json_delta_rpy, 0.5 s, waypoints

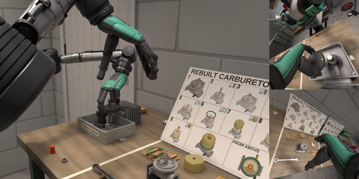R 484 -56 308, 0 0 -100, 100 0 0, 96, tips 15 -12 123, 21 106 124, 4 106 125, -13 107 122, -28 104 102. L 498 315 109, -1 1 -100, 74 67 0, 76, tips 15 -1 125, 24 -92 126, 6 -92 125, -10 -42 56, -22 -42 51. Base. Camera 362 -631 419, 23 94 -24, 97 -24 1

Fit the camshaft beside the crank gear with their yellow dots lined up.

{"right": {"position": {"x": -0.5, "y": -0.3, "z": 0.2}}, "left": {"position": {"x": -1.0, "y": -0.1, "z": -10.3}, "rotation": {"roll": 0.6, "pitch": 0.3, "yaw": 0.6}, "grip": 0.63, "thumb": {"thumb_x": 1.7, "thumb_y": -36.5, "thumb_z": -3.0}, "index": {"index_x": -1.5, "index_y": 18.5, "index_z": -0.1}, "middle": {"middle_x": 0.1, "middle_y": 17.7, "middle_z": -2.6}, "ring": {"ring_x": -0.5, "ring_y": 0.5, "ring_z": 0.5}, "little": {"little_x": 0.5, "little_y": 0.5, "little_z": 0.3}}, "base": {"forward": 0.1, "left": 0.0, "turn_left": 0.0}}
